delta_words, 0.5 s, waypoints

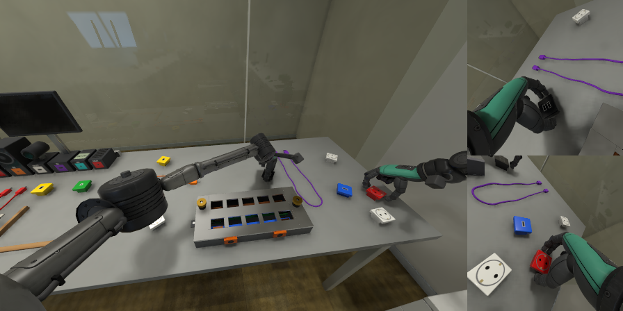R 510 449 365, 0 100 -1, -44 0 90, 53, tips 15 13 125, 24 81 126, 6 81 126, -10 40 66, -21 39 60. L 138 451 464, 1 100 0, -41 1 -91, 54, tips 15 -12 124, 24 -81 125, 6 -82 125, -10 -40 66, -21 -39 59. Base. Head 5 29. Camera 1280, -1 61 79, 100 2 0

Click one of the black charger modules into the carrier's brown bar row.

R down 2 near 1 tipaway 1 tipright 1 close 26t500510499i500490499m500492499r500500501l499501499 L down 4 cw 1 close 29t502473495i499515498m500514497r500500497l500500497 B500500500
